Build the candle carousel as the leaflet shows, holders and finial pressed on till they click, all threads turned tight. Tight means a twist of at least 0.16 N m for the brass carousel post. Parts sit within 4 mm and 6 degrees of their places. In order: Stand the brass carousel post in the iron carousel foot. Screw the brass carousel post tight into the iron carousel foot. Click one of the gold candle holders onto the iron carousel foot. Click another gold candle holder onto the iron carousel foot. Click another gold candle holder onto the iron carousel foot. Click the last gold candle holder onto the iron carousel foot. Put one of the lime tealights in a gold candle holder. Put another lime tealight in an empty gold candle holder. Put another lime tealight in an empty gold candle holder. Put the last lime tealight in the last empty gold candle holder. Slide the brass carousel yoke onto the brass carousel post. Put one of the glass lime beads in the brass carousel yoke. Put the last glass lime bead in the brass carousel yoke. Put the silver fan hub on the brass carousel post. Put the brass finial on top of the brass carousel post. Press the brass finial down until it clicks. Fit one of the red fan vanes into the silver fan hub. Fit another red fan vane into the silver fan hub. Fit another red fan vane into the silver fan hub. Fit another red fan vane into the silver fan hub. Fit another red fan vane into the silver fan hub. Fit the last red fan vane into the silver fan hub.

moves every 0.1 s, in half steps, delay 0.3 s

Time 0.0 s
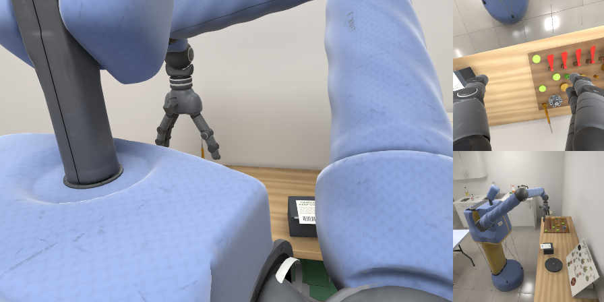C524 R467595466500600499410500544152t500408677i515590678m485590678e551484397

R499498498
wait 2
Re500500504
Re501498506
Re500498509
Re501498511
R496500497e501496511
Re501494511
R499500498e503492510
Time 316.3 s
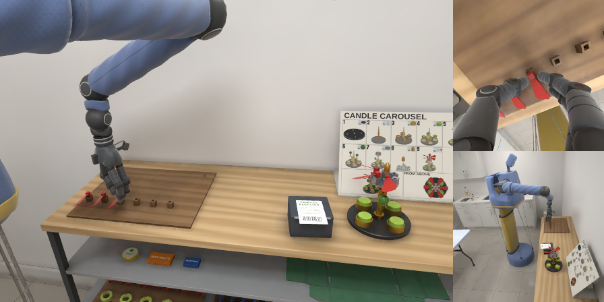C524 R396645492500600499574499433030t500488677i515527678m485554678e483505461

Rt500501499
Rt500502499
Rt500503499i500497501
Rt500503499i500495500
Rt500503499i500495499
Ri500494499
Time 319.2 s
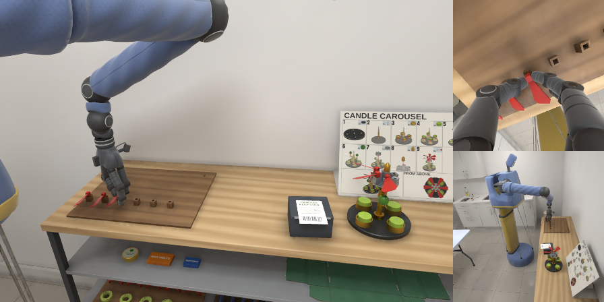C524 R397642491500600500573500432025t500487677i515514677m485554678e486501459

R617474483500552500500
R618474485500552500500
R619478484500554500500e589488417
R617478483500552500500e580486417
R614478483500552500500
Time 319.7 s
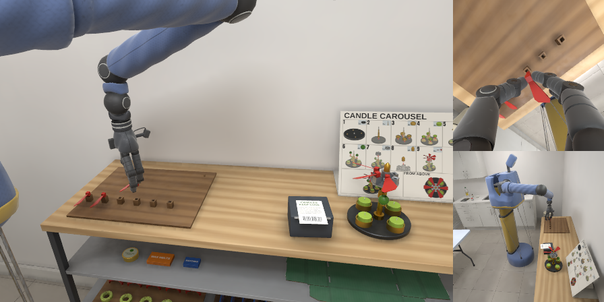C524 R421629488500600501545501410025t500487677i515514677m485554678e509493442

R614476483502552499500
R617476483502552499500
R618476485500552500500e557490413
R619478484500554500500e551488415
R615476484500552500500e544494418
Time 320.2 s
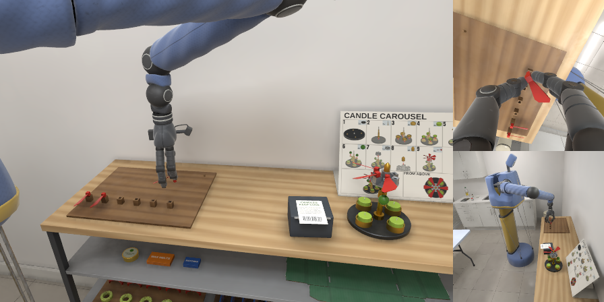C524 R453623484500600502496502400025t500487677i515514677m485554678e530490418

R617476483500552500500e541496418
R617474483502552499500e536492421
R618476482502554499500
R614476483500552500500
R615476484500552500500
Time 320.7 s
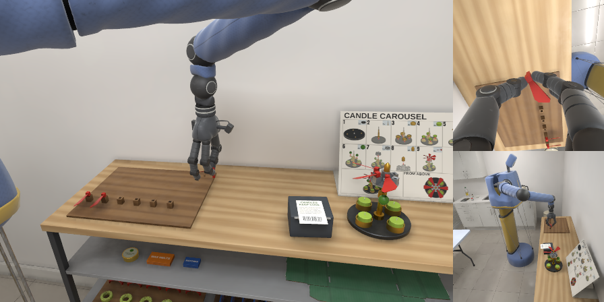C524 R487617480500600502447501415025t500487677i515514677m485554678e543487394

R615476484502552499500e519498439
R617476483502552499500e516496443
R615474484500552500500e511498457
R617476483500552500500e510502460
R615476484502552499500e509504463
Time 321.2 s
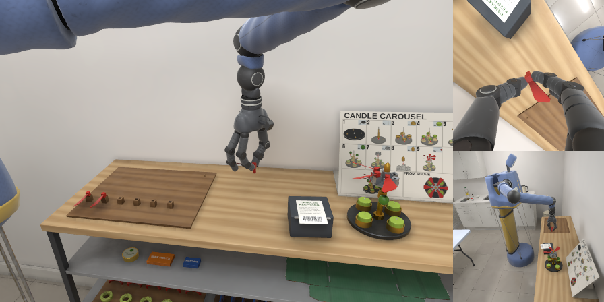C524 R520612476500600503413501451025t500487677i515514677m485554678e549486375

R616474482502554499500e506502469
R617476483500554500500e504504482
R615476484500552500500e503508489
R618472485502552499500e502502495
R613478481501552497500e500504500
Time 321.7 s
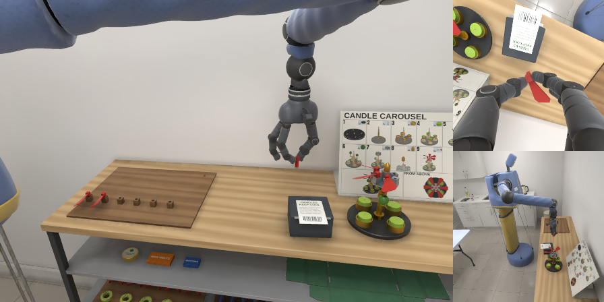C524 R553606472500600503400500500025t500487677i515514677m485554678e551486365

R616474482501552497500e496488514
R615472484502552499500e494482526
R616474486502552499500
R613480485502552499500
R601494485500548500500
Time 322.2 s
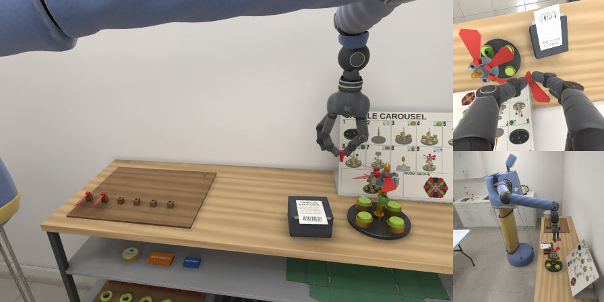C524 R586600468500600503412499548025t500487677i515514677m485554678e551483365

R566518491499530498500
R530538497501514497500
R507540496
R496528497
R493514499
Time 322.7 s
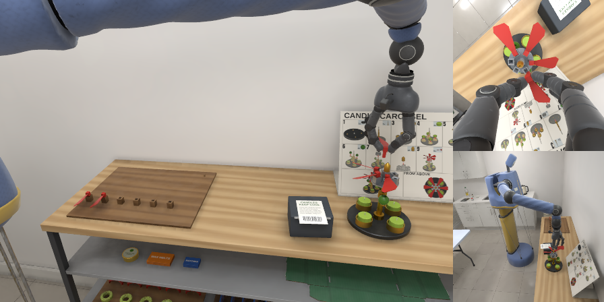C524 R612601465500600504438497578025t500487677i515514677m485554678e550488374

R494502501499500498500
R496496500
hold
hold
hold
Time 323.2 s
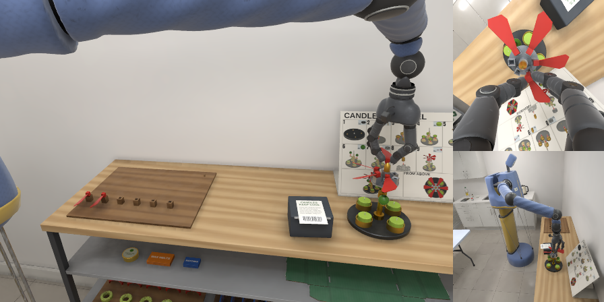C524 R613607465501600504439498579025t500487677i515514677m485554678e550491375

hold
R495494498
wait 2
R496496497
hold
R496500500501500497500
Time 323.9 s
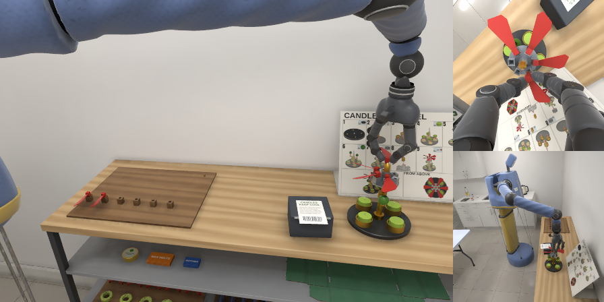C524 R613606465501600504439498579025t500487677i515514677m485554678e550491375

R495506503501498493500
R495510503498496492500
R494512501
R496512500501500497500e497510515
R498514497502504499500
R498514497500506500500
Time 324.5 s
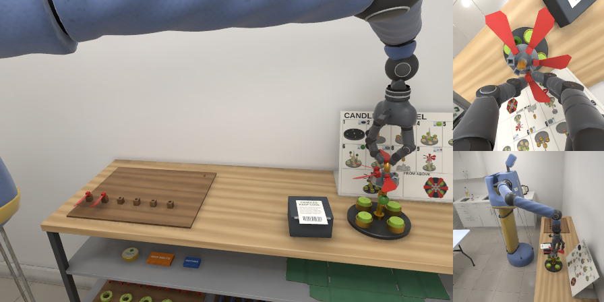C524 R612609465505600503437501578025t500487677i515514677m485554678e550491374

R498514497500508500500
R499506498502508499500
R498502497
hold
hold
